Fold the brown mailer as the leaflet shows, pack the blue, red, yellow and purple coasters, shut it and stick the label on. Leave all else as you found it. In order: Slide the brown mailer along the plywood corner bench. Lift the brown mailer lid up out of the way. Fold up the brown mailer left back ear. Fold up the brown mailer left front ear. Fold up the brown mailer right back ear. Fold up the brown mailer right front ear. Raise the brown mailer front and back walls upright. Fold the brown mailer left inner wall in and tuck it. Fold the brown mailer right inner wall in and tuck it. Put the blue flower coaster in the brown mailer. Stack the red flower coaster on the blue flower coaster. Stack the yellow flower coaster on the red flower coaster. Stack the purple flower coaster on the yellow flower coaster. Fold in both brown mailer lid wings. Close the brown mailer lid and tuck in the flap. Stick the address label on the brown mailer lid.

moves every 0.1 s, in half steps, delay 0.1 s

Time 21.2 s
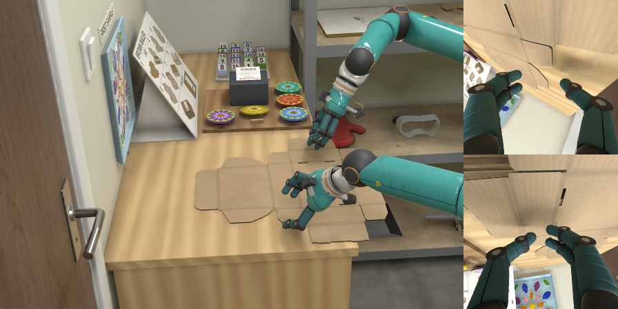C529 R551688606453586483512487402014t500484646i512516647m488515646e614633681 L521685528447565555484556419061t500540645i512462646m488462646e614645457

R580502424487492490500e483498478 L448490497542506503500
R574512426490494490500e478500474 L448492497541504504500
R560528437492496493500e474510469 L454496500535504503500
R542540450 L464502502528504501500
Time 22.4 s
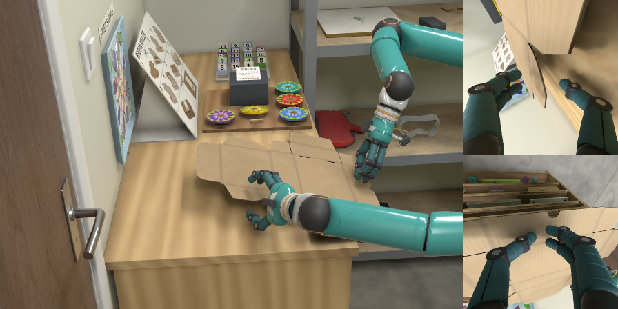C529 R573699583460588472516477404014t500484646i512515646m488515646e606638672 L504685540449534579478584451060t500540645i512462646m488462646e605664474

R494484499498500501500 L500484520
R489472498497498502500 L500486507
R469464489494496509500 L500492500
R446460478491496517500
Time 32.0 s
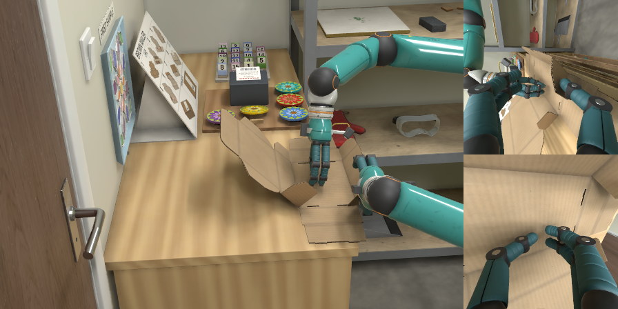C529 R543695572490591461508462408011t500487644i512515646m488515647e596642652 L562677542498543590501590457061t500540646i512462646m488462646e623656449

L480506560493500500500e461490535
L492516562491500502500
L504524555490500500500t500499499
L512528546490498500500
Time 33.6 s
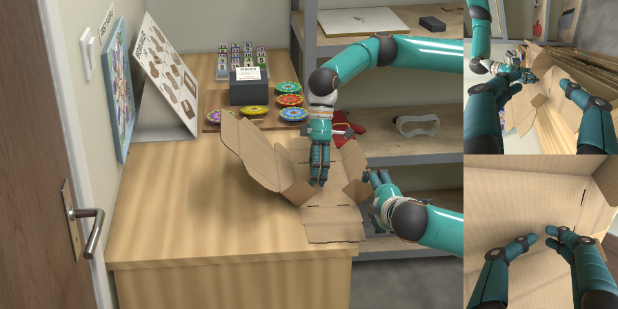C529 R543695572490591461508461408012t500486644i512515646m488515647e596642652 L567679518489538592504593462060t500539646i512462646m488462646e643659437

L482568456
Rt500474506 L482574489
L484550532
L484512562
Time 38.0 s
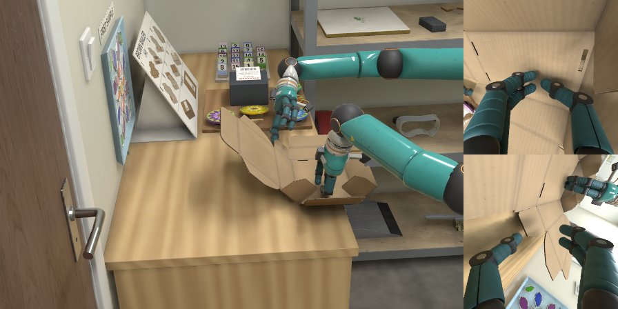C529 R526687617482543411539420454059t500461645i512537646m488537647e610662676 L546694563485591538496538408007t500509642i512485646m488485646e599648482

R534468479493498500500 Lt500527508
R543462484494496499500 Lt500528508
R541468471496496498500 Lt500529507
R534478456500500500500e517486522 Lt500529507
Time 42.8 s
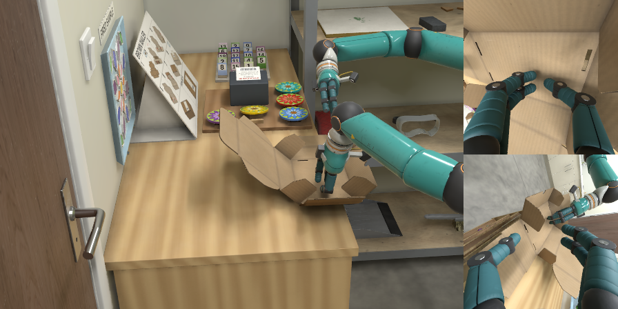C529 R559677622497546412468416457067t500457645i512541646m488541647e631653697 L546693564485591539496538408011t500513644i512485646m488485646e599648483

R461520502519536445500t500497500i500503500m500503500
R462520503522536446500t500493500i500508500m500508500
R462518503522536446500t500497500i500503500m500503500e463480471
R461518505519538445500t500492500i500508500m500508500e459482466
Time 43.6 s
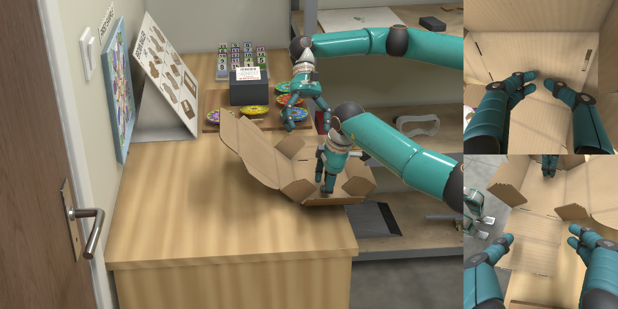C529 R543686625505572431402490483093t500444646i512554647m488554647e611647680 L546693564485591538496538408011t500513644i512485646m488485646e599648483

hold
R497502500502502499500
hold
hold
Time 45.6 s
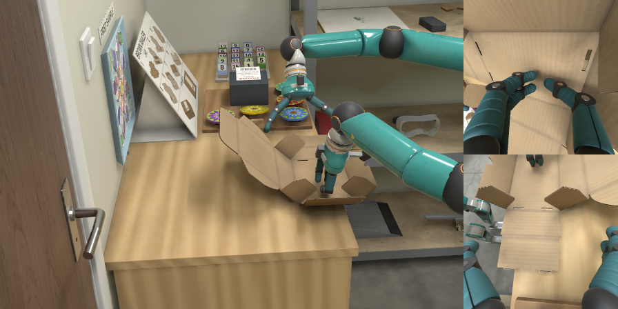C529 R541687625507574434401500490126t500399626i512601629m488601630e610646678 L546693564485591539496538408011t500514644i512485646m488485646e599648483

R496512491503498500500
R494530469506494501500
R491544452507492502500 Lt500528506
R490548447510492503500m500503498
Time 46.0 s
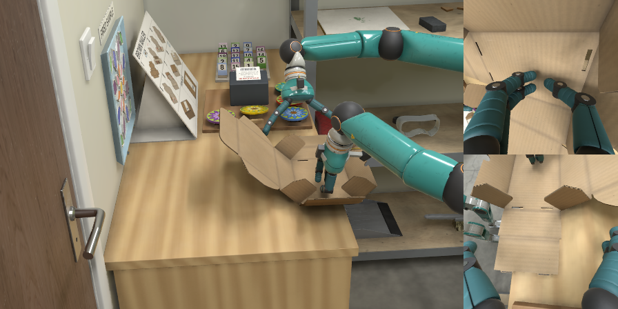C529 R540691621508576436401500487126t500398626i512602629m488599630e607648675 L546693564485591539496538408011t500514644i512485646m488485646e599648483

R492538450507490502500
R494522452498490501500
R503512460491494504500
R520510470484504512500
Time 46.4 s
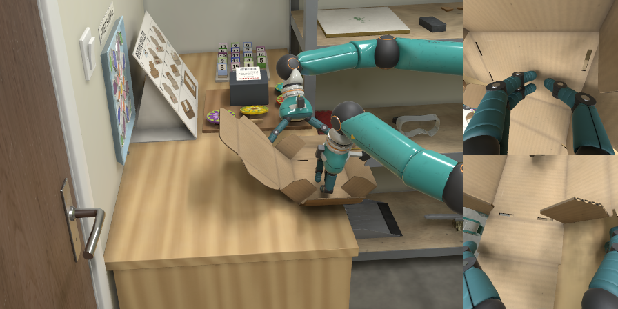C529 R539698610511577438402498480126t500398626i512602629m488603628e604652670 L546693564485591539496538408011t500514644i512485646m488485646e599648483

R528508474479514516500
R525504466477522510500e542510556
R521496461475522497500t500505504i500494504m500494504
R520484467473512481500
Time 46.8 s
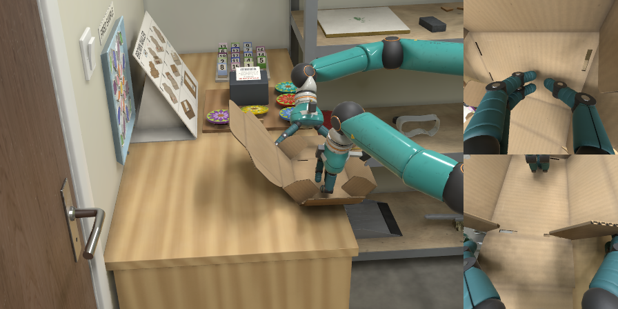C529 R544699604496568426401488494126t500398626i512604627m488602628e613654681 L546693564485591538496538408011t500514644i512485646m488485646e599648483

R518480474476502475500t500512510i500485510m500487509
R508488481t500502501i500499501m500500501 Lt500527506
R502494486t500507504i500496503m500496503
R500496487500496497500t500513507i500491507m500492505 Lt500525506
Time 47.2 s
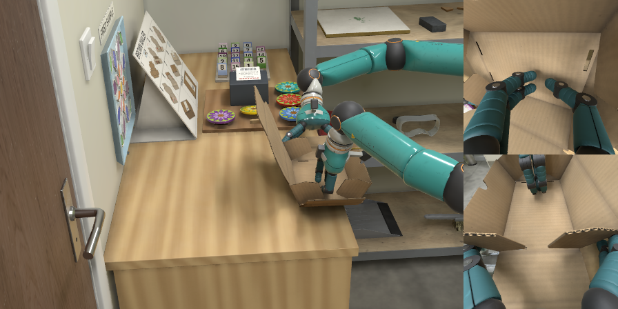C529 R547695600499557418400498499126t500404631i512599631m488595634e614657682 L546693563485591538496538407013t500516644i512485646m488485646e599648482

R499494488t500515508i500486510m500488507 Lt500524506
R498494487t500515508i500483511m500487506
R499496486t500515508i500479511m500486505 Lt500523506
R499498483i500481509m500489504
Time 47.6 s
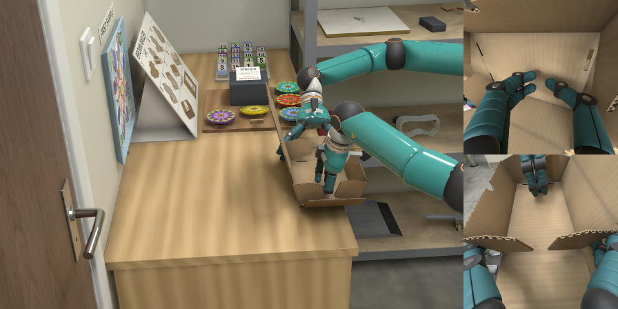C529 R547694600500557418400498499126t500416637i512593635m488583641e613656682 L546693563485591538496537407013t500516644i512485646m488485646e599648482

R499498483t500513507i500482508m500488504 Lt500522506
R498500481t500518509i500483508m500483507
R498500481t500517508i500486507m500483507 Lt500521506
R501500479t500517507i500486506m500482507
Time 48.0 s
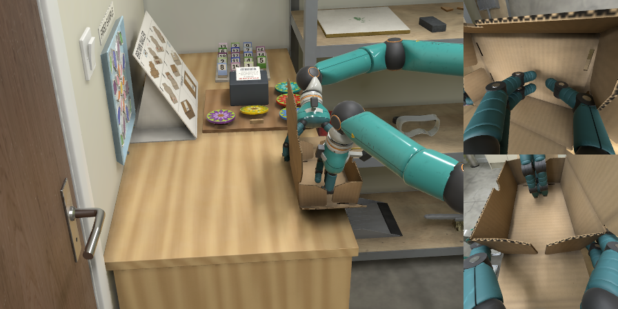C529 R547693600500557418400499499126t500423642i512580641m488575644e613656681 L546693563485592537496537407014t500516645i512485646m488485646e599648482

R502502476t500522507i500482507m500485505 Lt500520506
Rt500527508i500478509m500480507 Lt500519506
Rt500528508i500478508m500478507 Lt500518505
Ri500478508 Lt500517505
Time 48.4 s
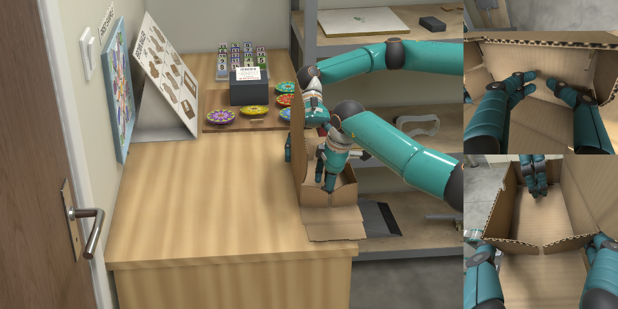C529 R547693599500557418400499499126t500426645i512576644m488574646e613656681 L546692563485592537496537407015t500518645i512485646m488485646e599647482

Lt500516505
Lt500515505
Lt500514505
L503524500t500514505
L504492499507500500500t500513505
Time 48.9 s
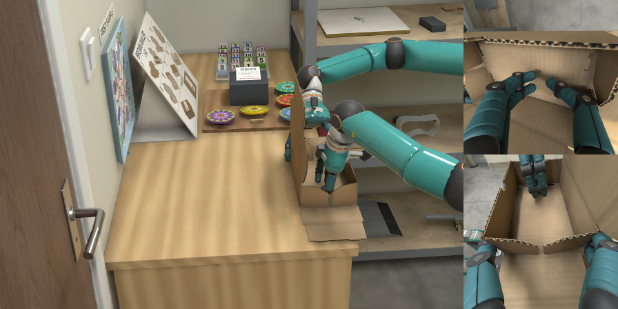C529 R547693599500557418400499499126t500425645i512576644m488574646e613656681 L546692562485592536496536407016t500518646i512485646m488485646e599647482

L506460498511500502500e510484477
L506436495512500503500t500505501e510472477
L504418489507502510500t500492497
L501418472500502520500t500488496
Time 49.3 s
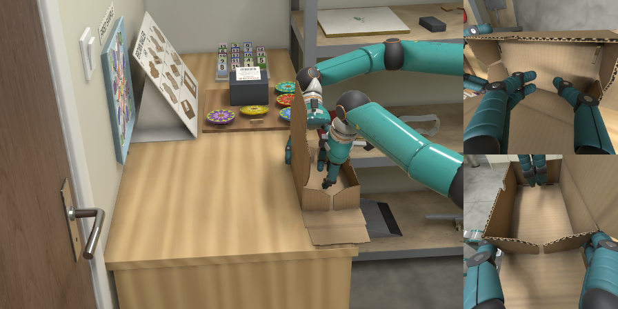C529 R547693596501557418400499498126t500426645i512576645m488574646e612656680 L548679561482589542495542409025t500527649i512485646m488485646e601642478

L497424460495502529500
L497434457490508533500
L497450457487518532500t500499499i500498501m500498501
L496466455483524533500
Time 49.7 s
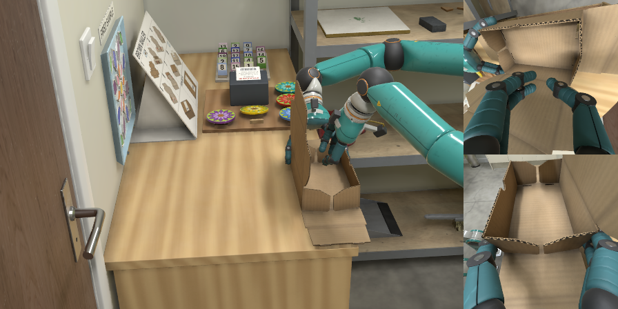C529 R547693596501557418400499498126t500426645i512576645m488574646e612656680 L547666553465585539482535408015t500518646i512485646m488485646e605636471

L495478454481528535500t500502499i500497500m500497500
L489484456483528531500
L478486461487522525500t500501500e521494474
L460488470491514517500e508492491
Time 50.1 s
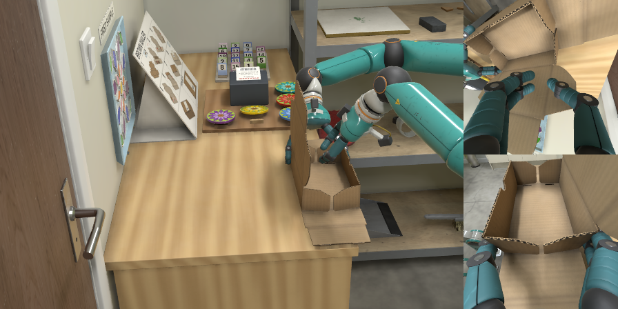C529 R547693596501557418400499498126t500426645i512576645m488574646e612656680 L544661543453580536458515411019t500519645i512482646m488483646e611634463

L451494482496508508500
L455502494
L460506500
L461506505498498501500
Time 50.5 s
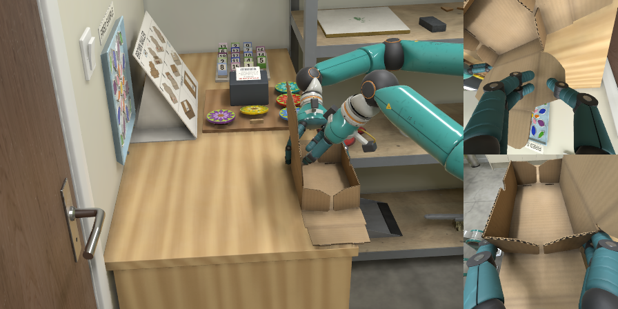C529 R547693596501557418400499498126t500426645i512576645m488574646e612656680 L534660540450579537452510413019t500518645i512482646m488482646e610634465

L461506505
L461506505
R503504500500496500500 L488500501t500506501i500497500m500497500
L545490496t500507501
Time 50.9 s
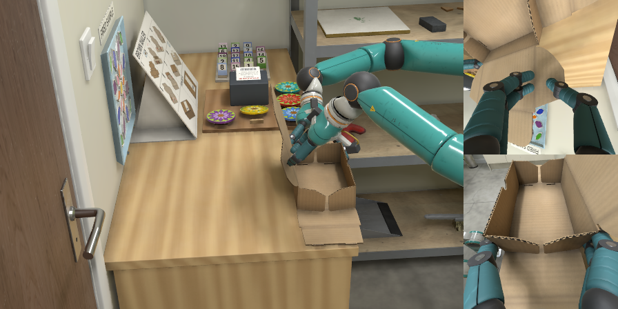C529 R547693597499557418400499500126t500427646i512577644m488574646e612656680 L527661540450579536453510412018t500517645i512482646m488482646e607635469

L583484487505500496500t500510501i500495500m500495500
L583486480512498489500t500509500
L562492476520494477500i500496500m500496500e537494457
L539498473530492467500t500501500
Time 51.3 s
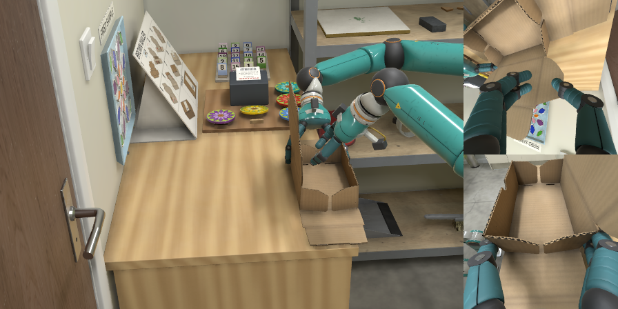C529 R547693597501557418400499498126t500426645i512576645m488574646e612656680 L544658537455579541456520413034t500528646i512477646m488477646e615634458

L523500470538490461500i500497500m500497500
L516504465540490457500t500499500
L513502465540490457500t500501500i500497500m500497500
L513504468540490457500
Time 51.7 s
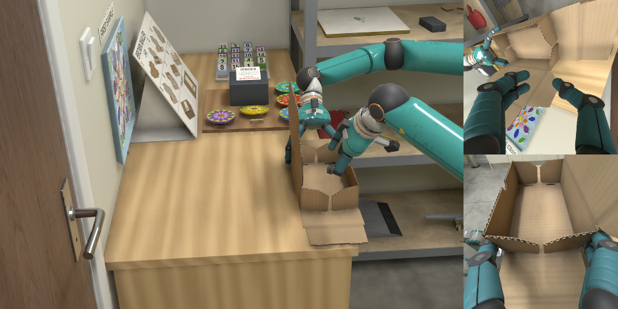C529 R547693597501557418400499498126t500426645i512576645m488574646e612656680 L549657530475575562474556421037t500528646i512474646m488474646e619638452

L509504473532492466500m500498500
L503502485515496483500
hold
L501500502500500500500
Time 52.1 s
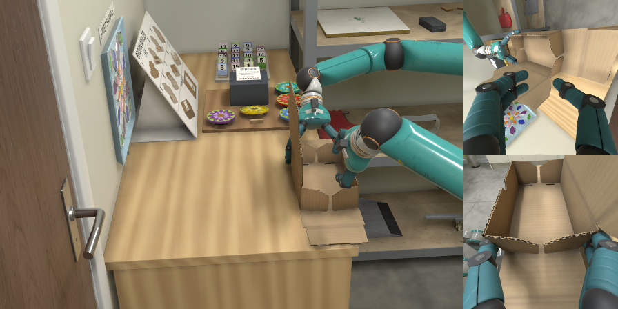C529 R547693597501557418400499498126t500426645i512576645m488574646e612656680 L550658527483568571487570430039t500529646i512472646m488472647e621641450

Ri500476507m500476506
hold
L498522504491498494500t500495500i500505500m500505500
L494566512469496483500
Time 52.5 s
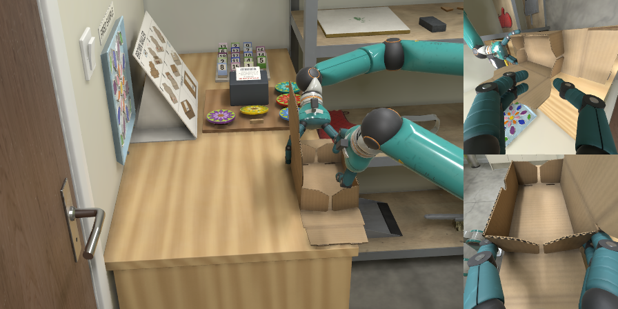C529 R547693597501557418400499498126t500426645i512576645m488574646e612656680 L550659527484570569488569428038t500528646i512473646m488473647e621641451

L489596518459494479500t500495500i500510500m500510500e456496544
L490600520460494480500t500495500i500505500m500505500e456498548
L495592516468496487500t500495500i500505500m500505500
L497582515476498495500t500495500i500505500m500505500
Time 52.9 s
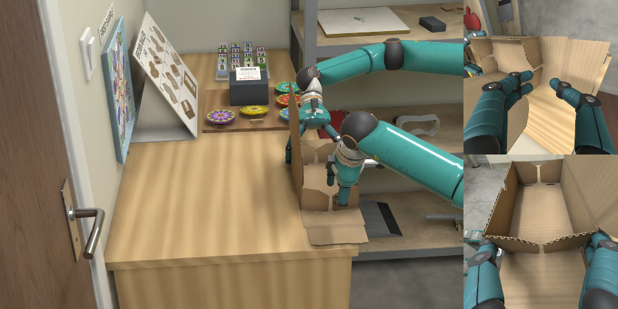C529 R547693597501557418400499498126t500426645i512575645m488574646e612655680 L548680531493588547499547412024t500521646i512481646m488480647e612641461

L501568514485498497500t500495500
L499528518t500495498i500504499m500504499
L500508523t500498500i500501500m500502500
L498500524t500496499i500503499m500503499
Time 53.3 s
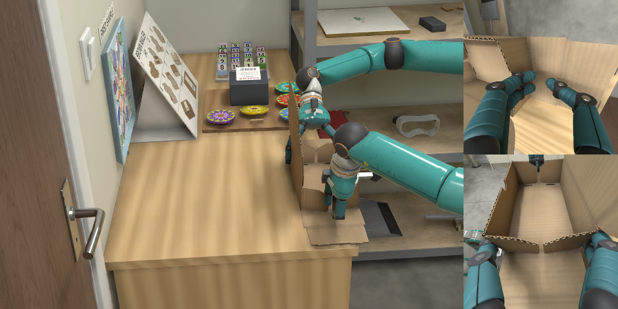C529 R547693597501557418400499498126t500426645i512575645m488574646e612655680 L549689534494591540501541409012t500516645i512487645m488486646e609644464

L500494523t500493498i500504499m500505499
L499478516t500500501i500496502m500496502
L502456506504502505500t500505501i500489503m500490503
L504438492509502508500m500487503e516476478
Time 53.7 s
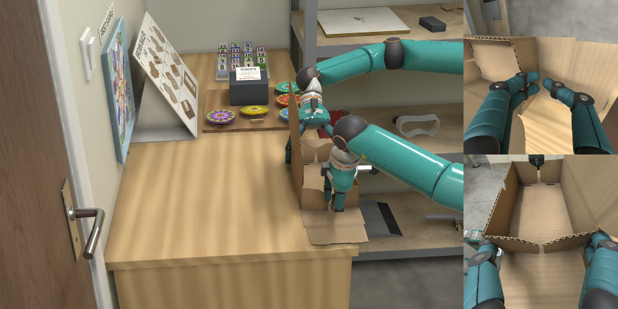C529 R547693597501557418400499498126t500426645i512575645m488574646e612655680 L549684537493591542500542409010t500514645i512487646m488488646e609643465

L505430476516502511500t500508501i500491501m500489501e528474464
L508424464525502513500t500507500i500494500
L508420454537504515500t500506500i500495500m500496500
L510428444544508514500t500508500i500493500m500494500
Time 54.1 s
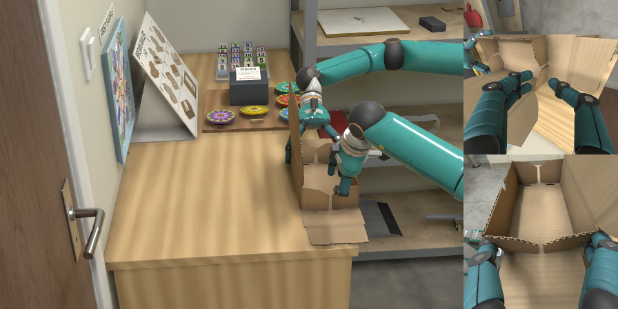C529 R547693597501557418400499498126t500426645i512575645m488574646e612656680 L550667530485580558493558418028t500523646i512478647m488477647e617639455

L506442452540508513500
L502472476
hold
L498502501500500500500
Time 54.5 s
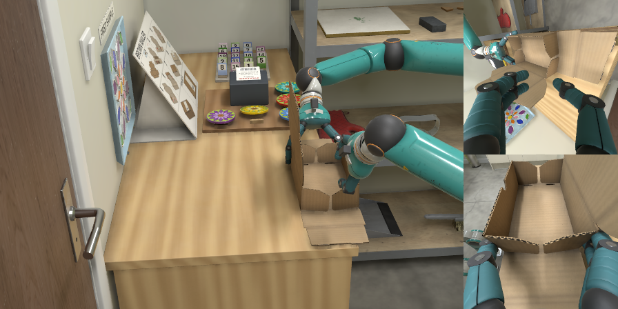C529 R547693597501557418400499498126t500426645i512575645m488574646e612656680 L551659524483568571487570430039t500529646i512473647m488472647e623641449

L500502500
hold
L513508485509498496500t500505500i500495500m500495500
L542526453529496485500
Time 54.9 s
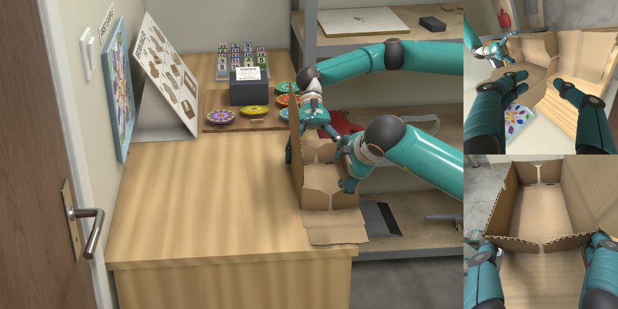C529 R547693597501557418400499498126t500426645i512575645m488574646e612656680 L552660523484566573488572432041t500530646i512472647m488472647e625642447

L559544430543494480500t500506500i500494500m500494500e590520439
L558558431543492480500t500506500i500494500m500494500
L544570446538494484500t500506500i500494500m500494500
L532580463527496489500e547554479
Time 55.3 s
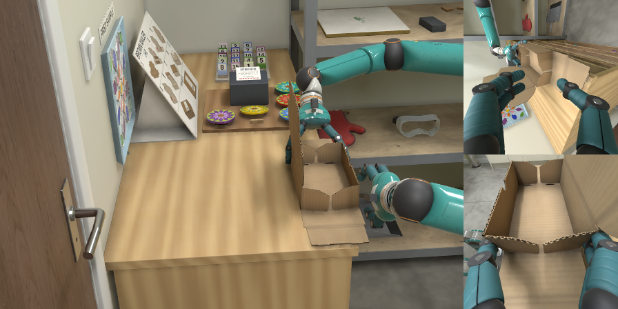C529 R547693597501557418400499498126t500426645i512575645m488574646e612656680 L564672509487544589502590456055t500537646i512465647m488464647e643647436

L517590477518498494500e527576492
L501598494e503594508
L487584520502500499500e489586518
L484544552
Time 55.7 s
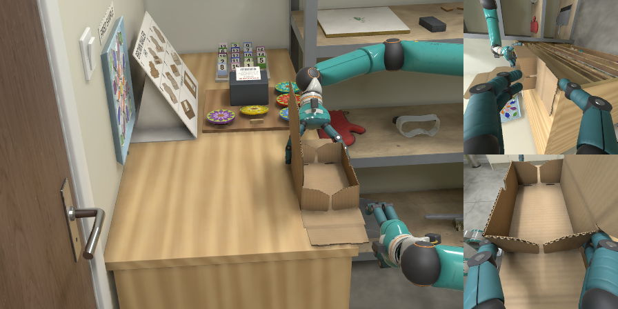C529 R547693597501557418400499498126t500426645i512575645m488574646e612656680 L565691508487537592505593463060t500539646i512463647m488462647e645665437

L486500561
L489468538
L489452516
L488448514
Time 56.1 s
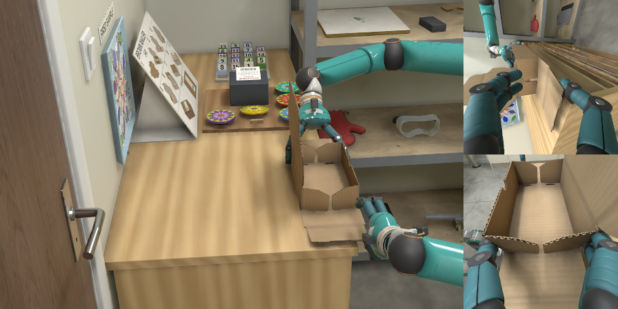C529 R547693597501557418400499498126t500426645i512575645m488574646e612656680 L563686517487537592505593463061t500540646i512463647m488462647e640666439

L486452521
L485458529m500500499
Rt500526507 L485464537t500497499
L487468542e474486512
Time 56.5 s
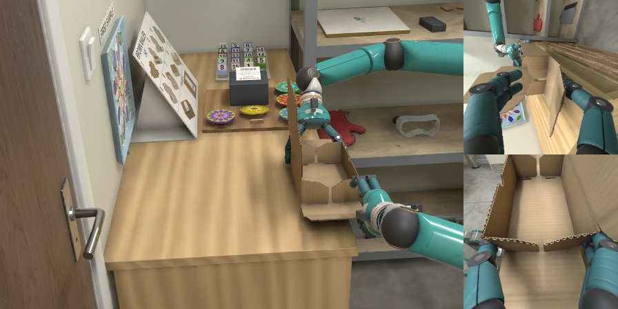C529 R547693597501557418400499498126t500426645i512576644m488574646e612656680 L560677523487537592505593463062t500542646i512463647m488462647e635663441

L491476537
L495486519t500496500
L499496506500500500500t500496500
hold
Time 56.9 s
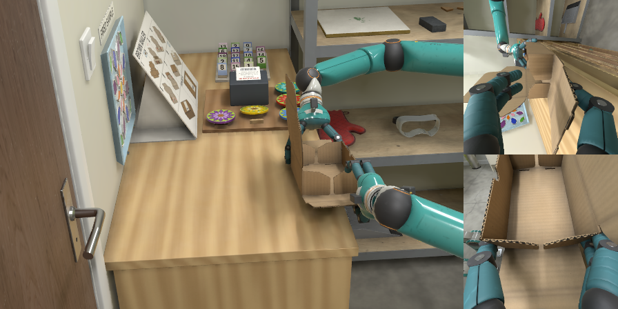C529 R547693597501556417400499498126t500425645i512576644m488573647e612656680 L558674528487538592505593463061t500540645i512463647m488462646e632661443

Lt500496500
L500502500t500497500i500502499m500501500
L500504500500502503500t500494500i500505499m500505500
L500506500t500488498i500509498m500509499
L498506501500502503500t500480497i500514498m500514498
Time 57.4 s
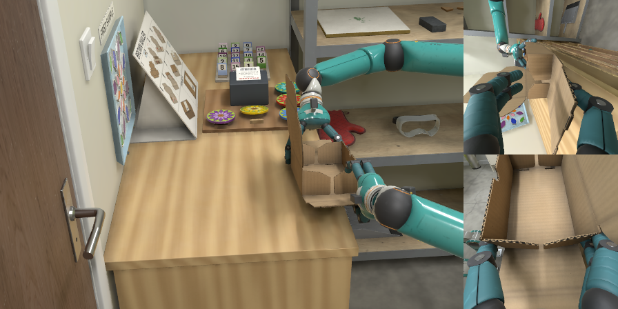C529 R547693597501556417400499498126t500425645i512576644m488573647e612656680 L558674528487538592504593462056t500538645i512465646m488465646e632662443

L500504503498502504500t500482496i500512498
L501504502498502504500t500488498i500507499
L500506500500502503500t500494499i500507499m500507499
L500506500498502501500t500508504i500495502m500496502
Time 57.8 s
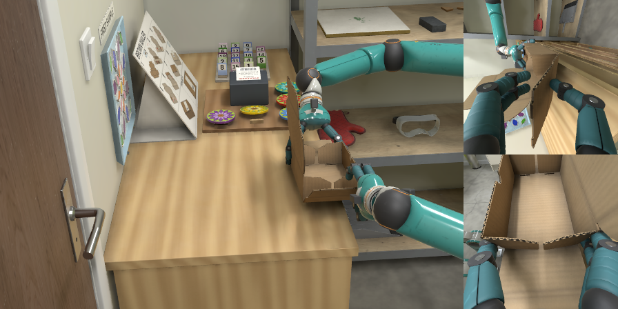C529 R547693596501557418400499498126t500425645i512575645m488573647e612656680 L559675528488538591501592461027t500521642i512477644m488477644e632662443

L498506501498502501500t500506503i500496502m500496502
L498506501500504500500t500506503i500496502m500497502
Ri500480507 L498508501t500500501
L498508501500502500500t500493498i500505499m500505499
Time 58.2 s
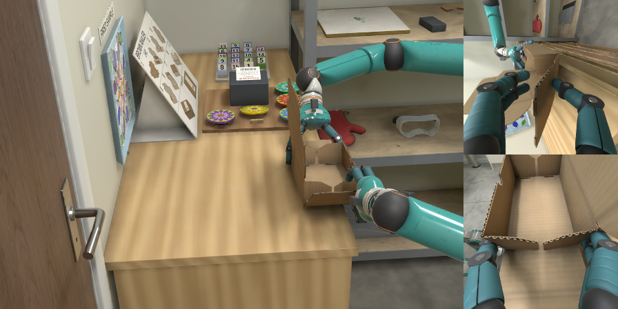C529 R547693596501557418400499498126t500425645i512574645m488573647e612656680 L558676528490539592500592461036t500527646i512475646m488474646e631663444

L500508500500502500500t500486496i500509498m500509498
L501508502t500480493i500515496m500514496
L500506503499502498500t500486495i500510497m500510497
L498506501499504498500t500489495i500509497m500509497
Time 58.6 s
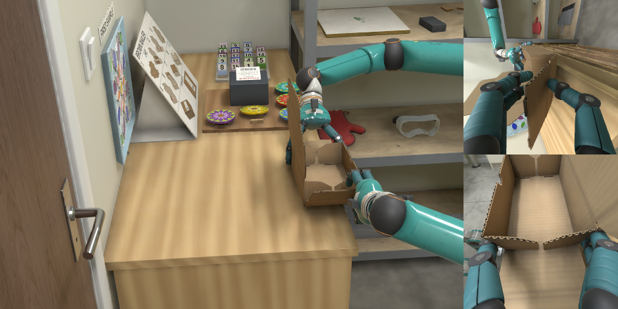C529 R547693596501557418400499498126t500425645i512575645m488573647e612656680 L559678528491539592500592461011t500512641i512485644m488485644e631664445

L497506500t500499500i500501500m500501500
L499506498500502500500t500498501i500503501m500503501
L500506500500502500500t500497500i500504500m500503500
L500506500t500495499i500505499m500505499
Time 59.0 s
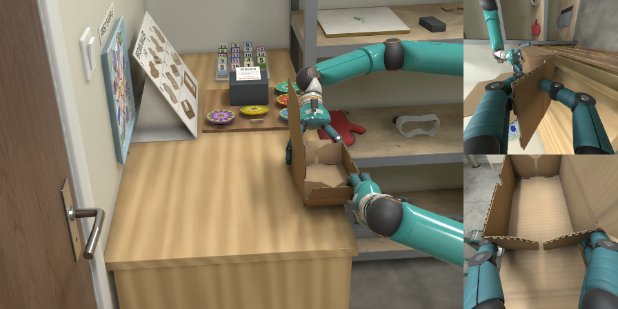C529 R547693596501557418400499498126t500425645i512575646m488573647e612656680 L558679528493539592499592461002t500508640i512489644m488489643e630665445

L498506501500502500500t500493498i500507498m500506498
L498506501502504499500t500493498i500507498m500507499
L500506500t500492497i500508497m500507498
Lt500491496i500510497m500508498
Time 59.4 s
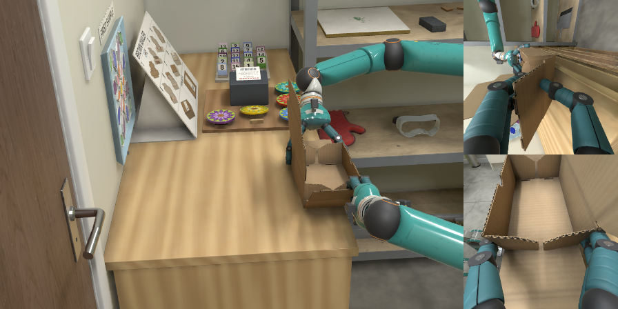C529 R547693596501557418400499498126t500425645i512575646m488573647e612656680 L558681528495538592499592461000t500507641i512490644m488491644e629666446

L500498503493500500500t500489495i500511496m500509497
L498492507477500500500t500488495i500511496m500510497
L494490509467500500500t500487494i500512495m500510496
L496492511464498499500t500486493i500513495m500511495
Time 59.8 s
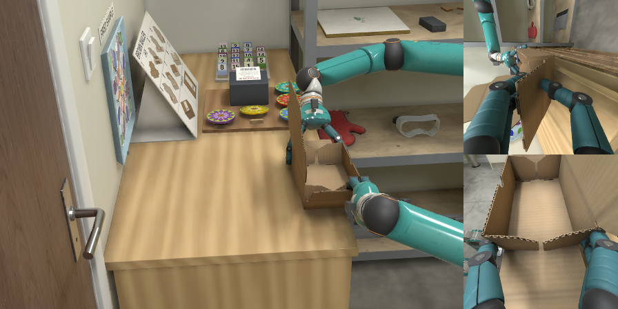C529 R547693596501557418400499498126t500425645i512575646m488573647e612656680 L558680529495548587499587452000t500507642i512491645m488492644e627661447

L498498511466498498500t500485492i500514494m500512495
L498502511466498498500e475458514
L497508512467498500500
L497510512470498500500
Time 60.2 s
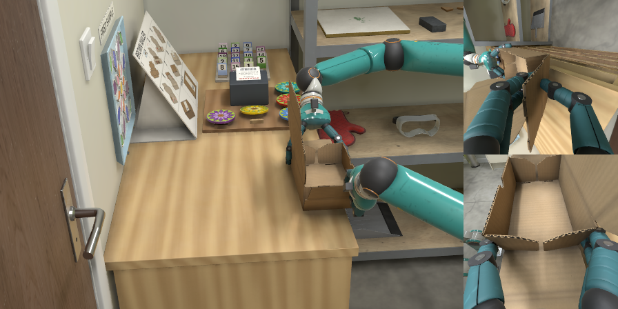C529 R547693596501557418400499498126t500425645i512574646m488573647e612656680 L558680531495569572501572431000t500507642i512492645m488492644e622652450

L499512516470500497500
L501514517469500499500
L499518521466500498500
L499518526466500498500
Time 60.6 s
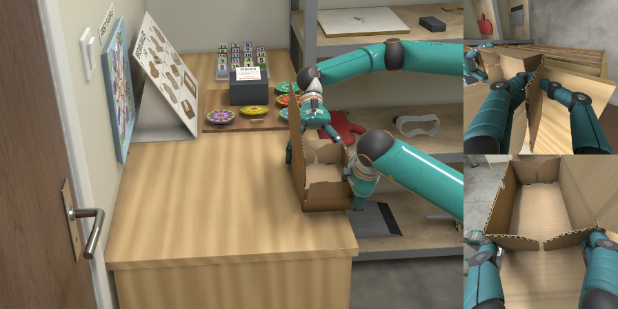C529 R547693597500558418400499499126t500426645i512574646m488573647e612656680 L558681532494584555502555416000t500506641i512492644m488492644e616647455

L499518526472500496500
Rt500527506i500481505m500476506 L499522518485500497500
hold
hold
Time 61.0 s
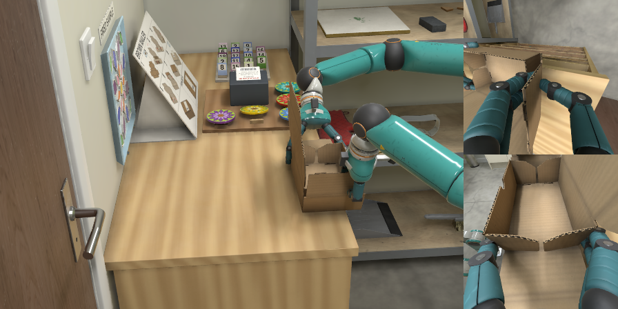C529 R547693597500558418400499499126t500426646i512574646m488573646e612656680 L557680535494591541503541409000t500505640i512491644m488492645e612644460

hold
L502514509493500498500
Ri500481506m500474506 L500504510485500497500
L501496517478500497500
